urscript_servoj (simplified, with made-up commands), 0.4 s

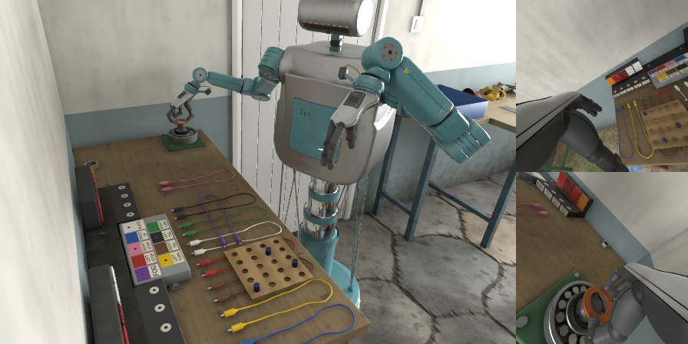R joints -42 32 73 103 71 -71 -23, 163 -653 947, 0 0 -100, 93 -36 0, 34, tips 15 14 110, 16 81 110, 6 45 63. L joints 83 50 -42 113 65 -107 46, 489 265 1215, 0 0 -100, -100 0 0, 96, tips 15 12 123, 21 -106 124, 4 -106 125. Torso joints 355. Base. Camera 1197 582 1578, -69 -53 -49, -62 78 3
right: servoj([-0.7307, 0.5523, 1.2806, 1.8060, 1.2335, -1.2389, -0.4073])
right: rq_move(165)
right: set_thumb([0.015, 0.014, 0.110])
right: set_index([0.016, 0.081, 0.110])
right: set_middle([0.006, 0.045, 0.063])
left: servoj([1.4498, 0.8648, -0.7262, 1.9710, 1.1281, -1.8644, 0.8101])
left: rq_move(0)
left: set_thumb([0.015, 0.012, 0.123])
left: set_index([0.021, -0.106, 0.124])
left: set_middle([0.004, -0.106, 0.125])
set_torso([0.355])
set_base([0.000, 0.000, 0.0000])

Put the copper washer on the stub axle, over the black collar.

right: servoj([-0.7179, 0.5684, 1.2805, 1.7419, 1.2876, -1.2587, -0.4339])
right: rq_move(203)
right: set_thumb([0.016, 0.040, 0.101])
right: set_index([0.020, 0.055, 0.100])
right: set_middle([0.006, 0.045, 0.064])
set_base([0.000, 0.000, 0.0002])
